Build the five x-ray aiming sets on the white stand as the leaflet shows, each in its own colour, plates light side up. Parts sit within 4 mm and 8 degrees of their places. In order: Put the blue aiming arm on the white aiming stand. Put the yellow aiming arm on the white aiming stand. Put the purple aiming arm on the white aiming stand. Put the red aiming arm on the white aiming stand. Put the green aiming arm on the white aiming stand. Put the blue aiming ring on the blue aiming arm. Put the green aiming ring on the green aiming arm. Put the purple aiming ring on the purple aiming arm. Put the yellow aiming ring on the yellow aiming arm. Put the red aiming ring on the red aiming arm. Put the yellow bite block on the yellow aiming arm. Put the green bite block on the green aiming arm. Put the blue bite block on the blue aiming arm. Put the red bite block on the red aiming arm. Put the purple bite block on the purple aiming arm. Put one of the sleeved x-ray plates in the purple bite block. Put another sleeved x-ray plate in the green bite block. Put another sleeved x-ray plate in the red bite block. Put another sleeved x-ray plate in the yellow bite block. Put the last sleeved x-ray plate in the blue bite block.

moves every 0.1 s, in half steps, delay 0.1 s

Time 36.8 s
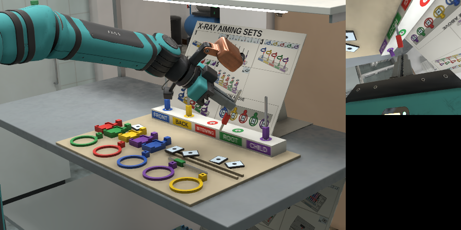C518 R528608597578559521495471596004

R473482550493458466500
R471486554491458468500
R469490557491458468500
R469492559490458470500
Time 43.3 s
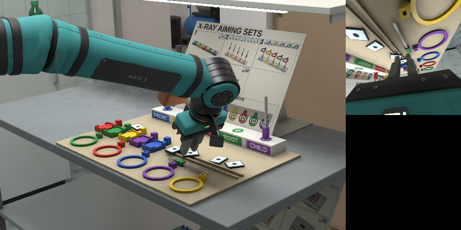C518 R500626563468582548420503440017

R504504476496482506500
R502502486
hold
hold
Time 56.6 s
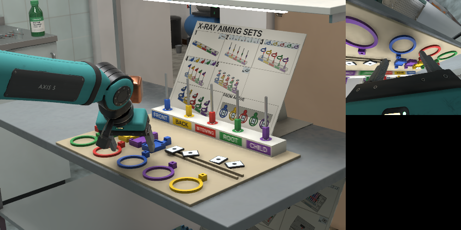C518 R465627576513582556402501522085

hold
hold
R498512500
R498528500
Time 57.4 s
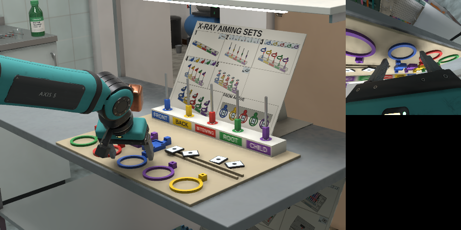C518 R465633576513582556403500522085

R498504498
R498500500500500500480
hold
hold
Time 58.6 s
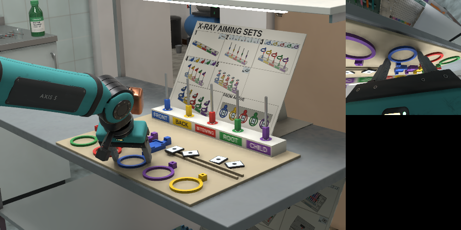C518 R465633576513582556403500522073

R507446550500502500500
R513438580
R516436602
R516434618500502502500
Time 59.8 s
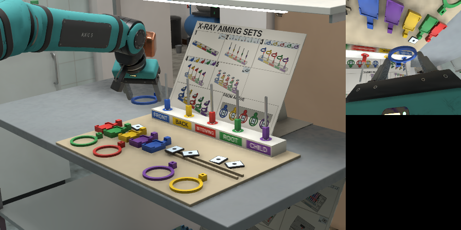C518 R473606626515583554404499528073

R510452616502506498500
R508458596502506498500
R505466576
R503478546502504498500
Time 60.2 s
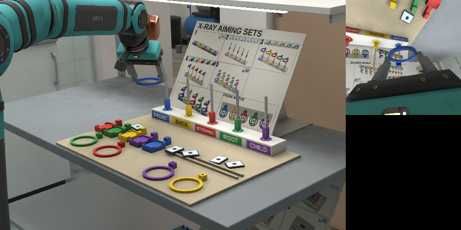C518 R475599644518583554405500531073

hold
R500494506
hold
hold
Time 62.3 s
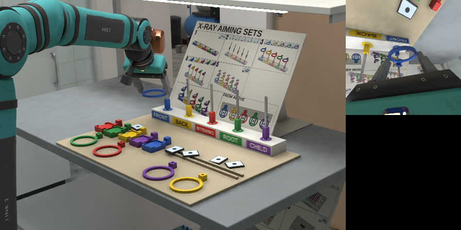C518 R478615651519582554405500533073

R500522496
hold
hold
R498498498500500502500
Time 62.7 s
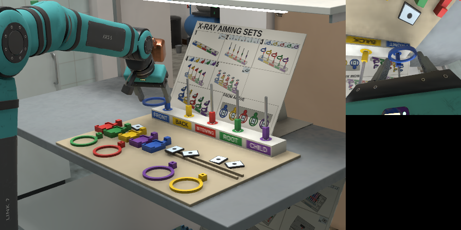C518 R478619650519582554405500533073

hold
hold
hold
R500498498500500500510
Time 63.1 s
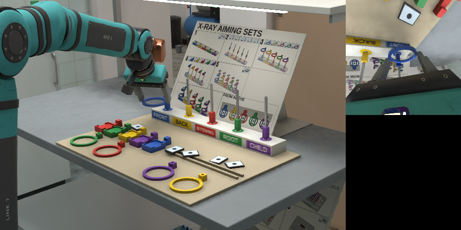C518 R478619650518582554405499533073

hold
hold
R498496496
hold
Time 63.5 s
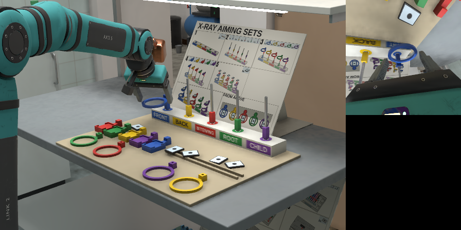C518 R478619650518582554406499533083

hold
hold
R492494476500506500500
R483492454498514500500
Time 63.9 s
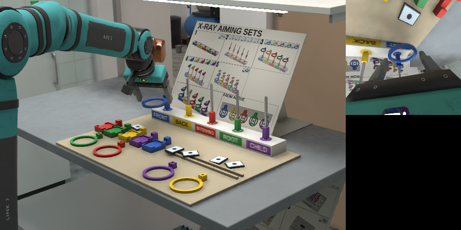C518 R478619650518582554406500533083

R465490433498524500500
R445494421496530500500
R425500419496536500500
R409508419498538500500
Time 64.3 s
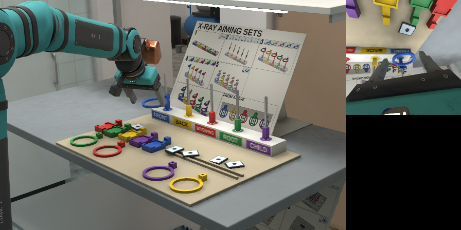C518 R469618638527583549413500549083

R395514422498540500500
R387518424500542500503
R381522426500542500500
R381524430500542500500
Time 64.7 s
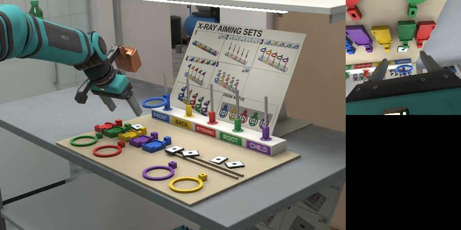C518 R451621626537583541426500567086

R385526434502540498500
R395524442502536498500
R411522451502530498500
R429516461502524498500
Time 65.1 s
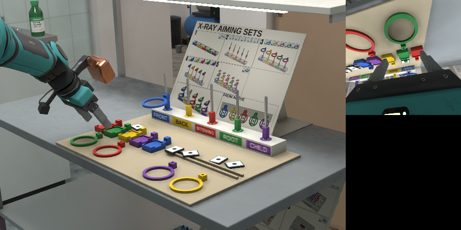C518 R436625618545582535439500579086

R456510477
R476504486500508500500
hold
hold
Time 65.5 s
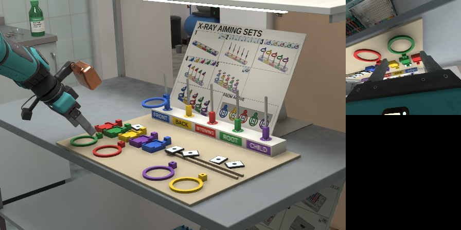C518 R431627616548582532444500583086

hold
R500512498500502500500
R500528496500504500500
R500538496
R498538496
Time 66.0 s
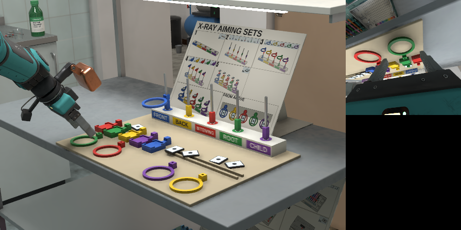C518 R431629615548582531445500584086

R498526498
hold
hold
R498498498500500500479
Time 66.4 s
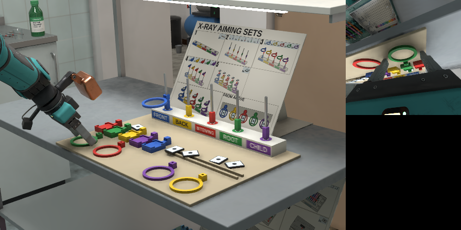C518 R431634615548582531446500584086

hold
hold
R500498498
hold
hold
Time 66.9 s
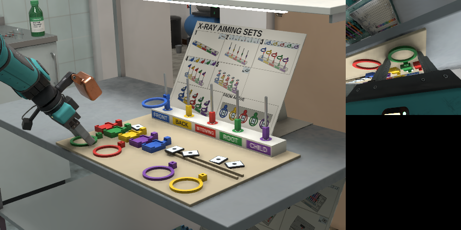C518 R431634615548582531446500584073

hold
R498484498
R504468496
R528452484
R560442469500498502500
R595438458500496502500
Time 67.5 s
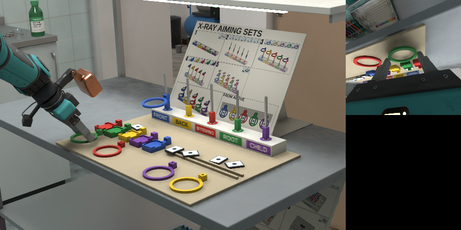C518 R433630615548582531446500584073

R617436458500494502500
R631440462500494500500
R637444468500494500500
R642448470500494498500
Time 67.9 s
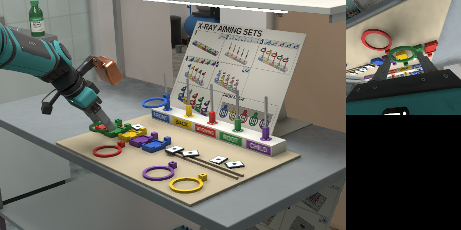C518 R451620609546583532443499582073

R642450472500492498500
R644450472500492498500
R644450472500492498500
R646450472500494498500
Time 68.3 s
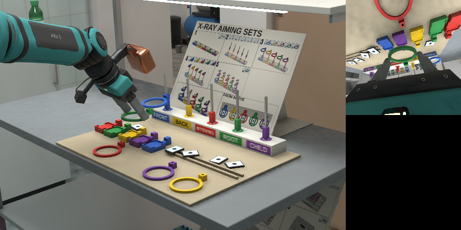C518 R473613604544583534439499580073

R646452472500494498500
R646452474502494498500
R646452474502494498500
R644452472
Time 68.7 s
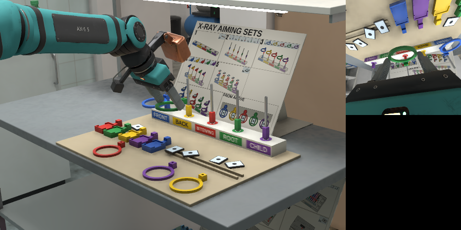C518 R498605599543583536436499577073

R640454472500496496500
R622460476
R596468480500498496500
R560478487
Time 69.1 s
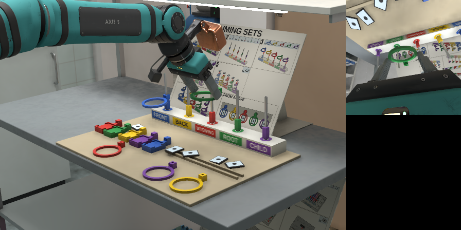C518 R517599596542583537435500576073

hold
R510494496
hold
hold
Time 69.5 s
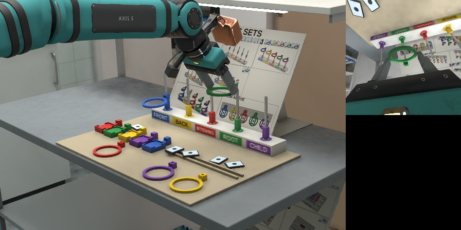C518 R523597595543582537435500576073

R506498504
R512500510502504498500
R514500512
R510502508
R504502502
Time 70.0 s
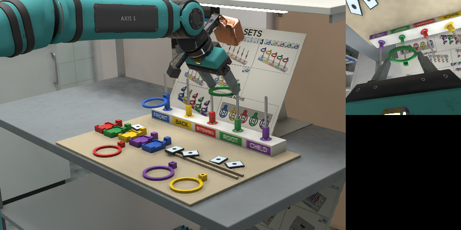C518 R525598597545582537436500577073

R500506498500500500500
R498512498
R498518498498500502500
R498528498
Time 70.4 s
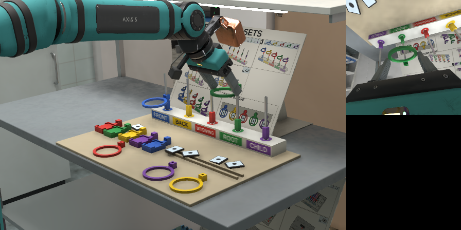C518 R525600597544582537436500577073

R500540498
R500556498
R500568498
R498570498
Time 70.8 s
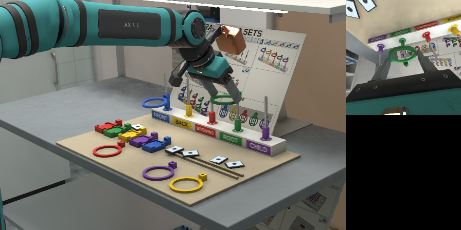C518 R525606597544582536436500577073

R498562498
R498550498
R498538496
R498522498
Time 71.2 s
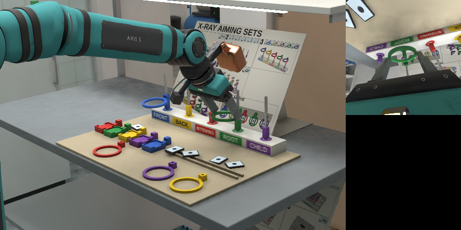C518 R525616597544582536436500577073

hold
R498502498
hold
hold
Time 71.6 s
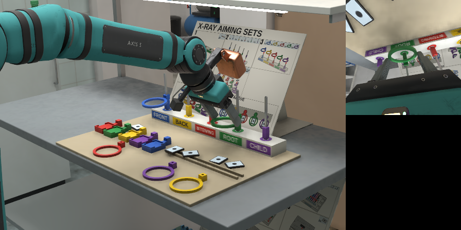C518 R525619597544582536436500577073

hold
R500498498500500500510
hold
hold
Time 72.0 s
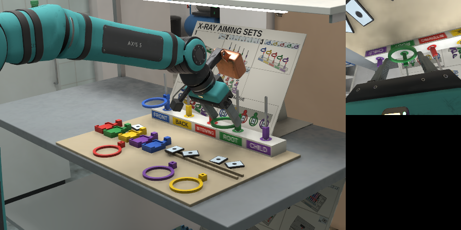C518 R525619597544582536436500577083

hold
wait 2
R478498480500498500500
R453498461
R425502435500496500500
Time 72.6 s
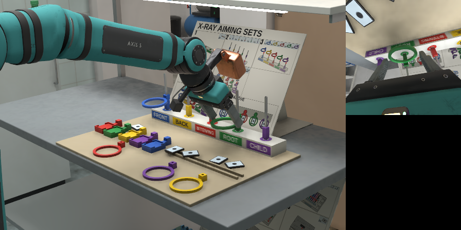C518 R521619594544582537435500576083

R409506415500494500500
R400514404500494502500
R394516396500494502500
R392520392500494502500
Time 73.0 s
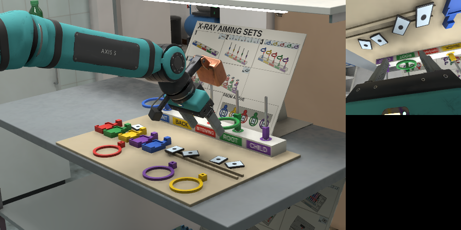C518 R508621582542582538433500574083

R392522392500494500500
R396522394500494500500
R402522400500494500500
R417520413500494500500
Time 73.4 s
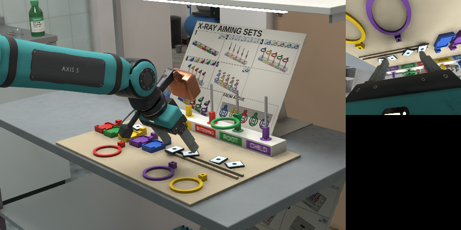C518 R489625563541582540430500572083

R433516431
R457510457
R476506476
hold
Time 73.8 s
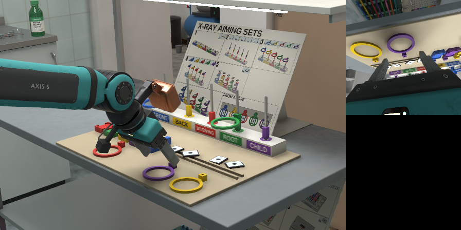C518 R483627556541582541429500571083

hold
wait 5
R498498502
hold
hold
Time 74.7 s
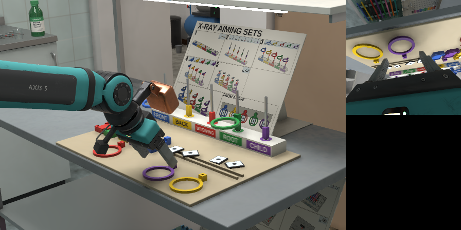C518 R482627556541582540429500571083

hold
R500512498
R500528500
R498538500
R498540500
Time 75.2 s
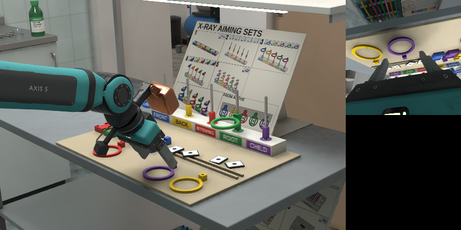C518 R482630556541582540429500571083

R498526498
R498514498
hold
R498500500500500500482
